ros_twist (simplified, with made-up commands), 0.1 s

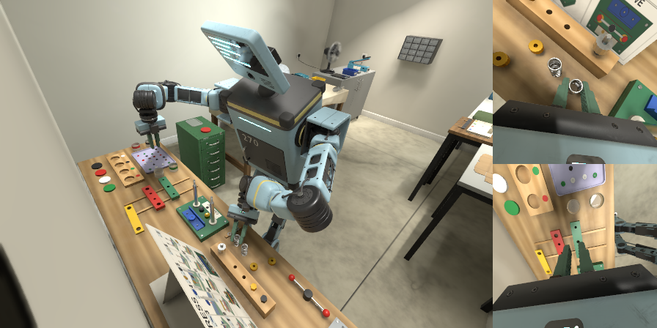R 416 -342 221, -1 -1 -100, -99 10 1, 15. L 405 167 29, 60 27 -76, 40 -92 0, 22. Base. Camera 804 539 761, -62 -54 -58, -68 73 5

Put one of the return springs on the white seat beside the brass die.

right_twist: {linear: {x: 0.000, y: 0.000, z: 0.000}, angular: {x: 0.00, y: 0.00, z: 0.00}}
right_gripper: {position: 0.015}
left_twist: {linear: {x: -0.003, y: -0.008, z: 0.130}, angular: {x: 0.00, y: 0.00, z: 0.00}}
left_gripper: {position: 0.018}
cmd_vel: {linear: {x: 0.000, y: 0.000}, angular: {z: 0.00}}
